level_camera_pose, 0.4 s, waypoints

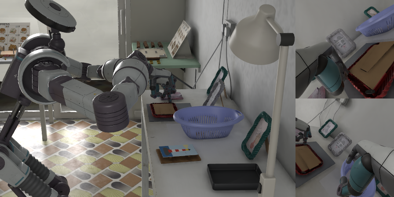R 83 648 1861, 22 97 13, 84 -26 47, 29, tips 24 24 134, 24 92 135, 9 54 92. L 121 788 2170, 40 90 -15, -84 43 33, 0, tips 30 -54 100, 26 -61 154, 8 -55 93. Base. Camera 827, 0 34 94, 100 0 0
R521662715522597513584474547029t500500500i500500500m500500500 L530697792540590485416543533000t500500500i500500500m500500500 B500500500

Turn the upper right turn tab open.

L531696793540591485416542533000t501500500i500501500
